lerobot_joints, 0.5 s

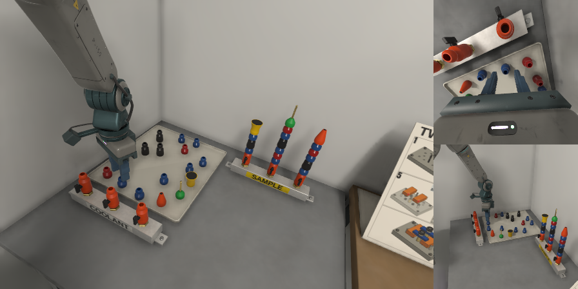R joints -25 41 -7 111 10 28 39, 509 159 877, 0 0 -100, 46 89 0, 37. Torso joints 580. Base. Camera 133 -151 1335, 79 14 -60, 27 -95 14
{"j1.pos": -25.2, "j2.pos": 41.3, "j3.pos": -7.1, "j4.pos": 110.8, "j5.pos": 9.5, "j6.pos": 28.5, "j7.pos": 38.9, "grip.pos": 34, "t1.pos": 580.0, "forward.pos": 0.0, "left.pos": 0.0, "turn_left.pos": 0.0}

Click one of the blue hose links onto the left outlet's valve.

{"j1.pos": -24.7, "j2.pos": 43.7, "j3.pos": -6.6, "j4.pos": 110.6, "j5.pos": 9.9, "j6.pos": 26.4, "j7.pos": 38.5, "grip.pos": 34, "t1.pos": 580.0, "forward.pos": 0.0, "left.pos": 0.0, "turn_left.pos": 0.0}
